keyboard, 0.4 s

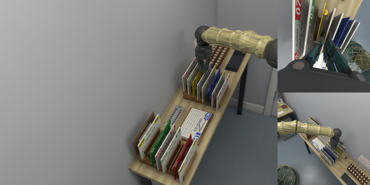R 192 1100 1255, 0 100 0, 86 0 -51, 15. Base. Camera 1317, -12 70 71, 99 17 0

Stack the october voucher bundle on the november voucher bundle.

> f13 s3
